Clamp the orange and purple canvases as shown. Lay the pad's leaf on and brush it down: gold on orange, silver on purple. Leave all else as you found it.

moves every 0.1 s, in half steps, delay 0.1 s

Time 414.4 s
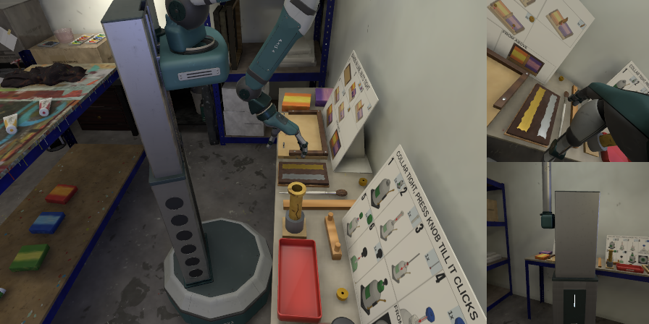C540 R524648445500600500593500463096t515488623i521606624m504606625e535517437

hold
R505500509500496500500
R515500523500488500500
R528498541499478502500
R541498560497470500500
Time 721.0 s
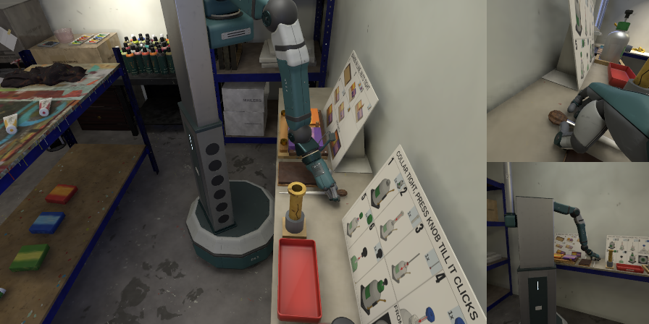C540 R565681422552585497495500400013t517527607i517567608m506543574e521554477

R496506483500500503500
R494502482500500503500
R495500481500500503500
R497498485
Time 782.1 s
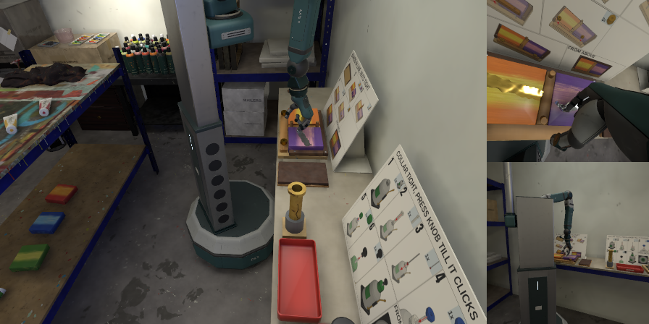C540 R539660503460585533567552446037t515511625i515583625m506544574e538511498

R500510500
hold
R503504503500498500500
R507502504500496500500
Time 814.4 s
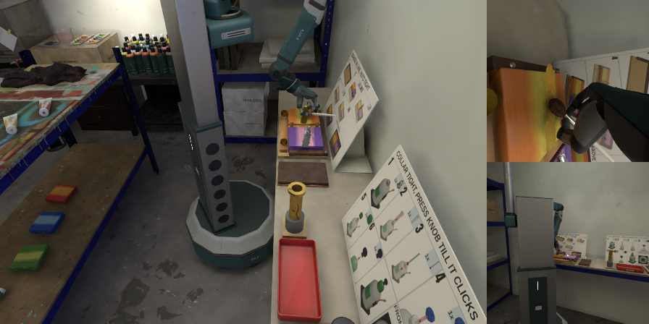C540 R559665522516585450594502534001t518534606i519555607m507545563e559536526

R490500471500510500500
R490500471500510500500
R490500471500510500500
R492500472500508500500
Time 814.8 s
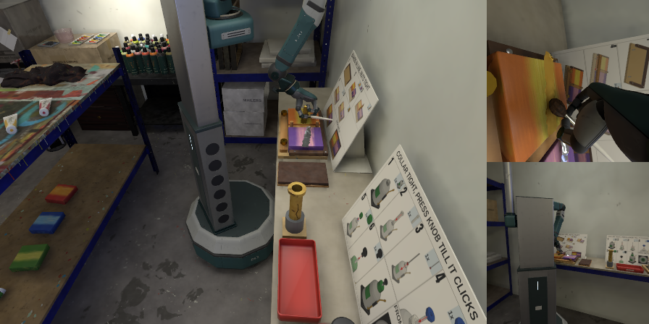C540 R557665516512585449596503528001t518534606i519555607m507545563e557536521

R492500472500508500500
R492500472500508500500
R492498475500508500500t502506497i501496498
R495490488
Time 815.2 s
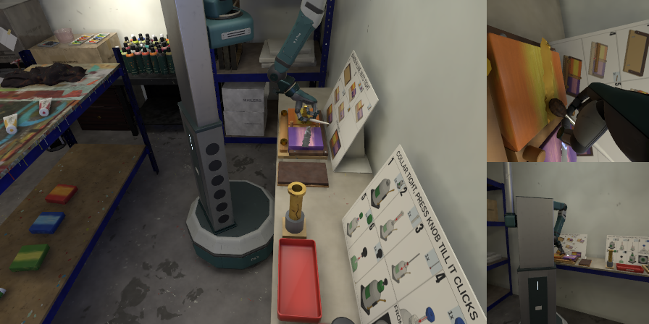C540 R555665511509585448598503522001t518534606i519555607m507545563e555536515

R499482507500498500500
R507484532500488500500
R513492553500482500500
R516500568500476500500
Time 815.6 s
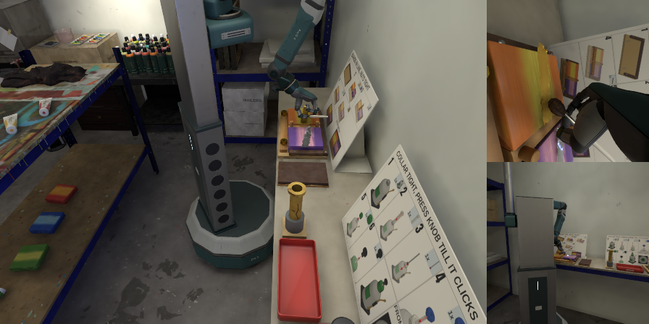C540 R556663514511585449597503525001t519534606i519556608m507545563e555534516

R518502575500474500500
R518500575500474500500
R519500571500476500500
R517500558501480498500
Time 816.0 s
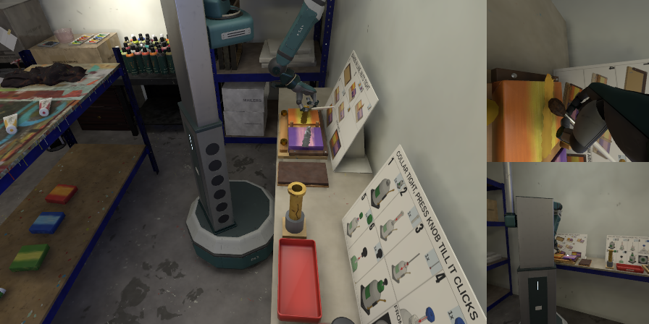C540 R560663528520585451591503542001t519534606i519556608m507545563e559534530

R511500543501486498500
R504500524
hold
R500500503
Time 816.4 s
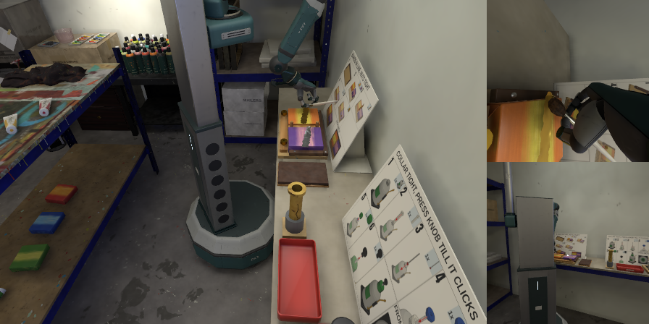C540 R562663536524585453587502549001t519534606i519556608m507545563e561534539

R502500501
hold
R502504501500498500500
R500510503
R499512504
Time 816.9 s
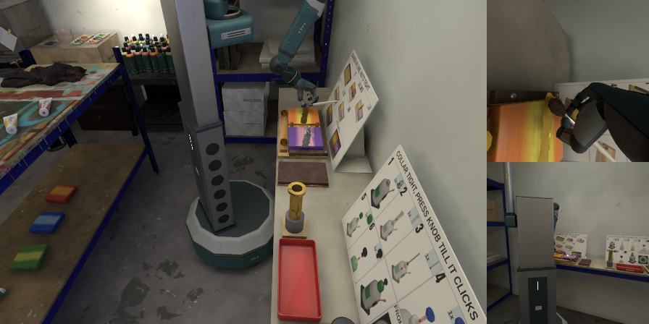C540 R562663536524585453587502550001t519534606i519556608m507545563e561534540

R499510502
R496506492500502500500
R495504481500506500500
R492502475500508500500
